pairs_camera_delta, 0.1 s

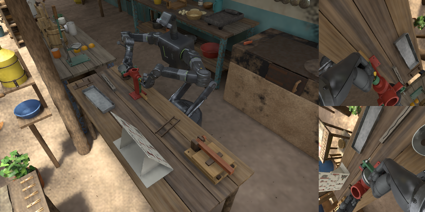R -242 -314 1760, 37 77 -52, -52 63 57, 0, tips 21 44 80, 17 48 125, 6 44 75, -10 40 66, -22 39 60. L -140 -180 1661, -67 -19 71, -7 -94 -32, 0, tips 21 -44 81, 17 -50 125, 6 -44 75, -10 -40 67, -23 -39 60. Base. Camera 1171, -5 -74 -67

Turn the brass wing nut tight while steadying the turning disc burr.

R: position x=+3 y=+3 z=-1 rotation rx=+0.1 ry=-0.1 rz=-0.3 thumb thumb_x=+0 thumb_y=+0 thumb_z=+0 index index_x=-1 index_y=+3 index_z=+1 middle middle_x=+0 middle_y=+0 middle_z=+0 ring ring_x=+0 ring_y=+0 ring_z=+0 little little_x=+0 little_y=+0 little_z=+1 | L: position x=-1 y=-13 z=-13 rotation rx=+0.0 ry=-0.3 rz=+0.1 thumb thumb_x=+0 thumb_y=+0 thumb_z=+0 index index_x=-1 index_y=-2 index_z=+1 middle middle_x=+0 middle_y=+0 middle_z=+0 ring ring_x=+0 ring_y=+0 ring_z=+0 little little_x=+0 little_y=+1 little_z=+0 | base forward=+0 left=+0 turn_left=+0.0
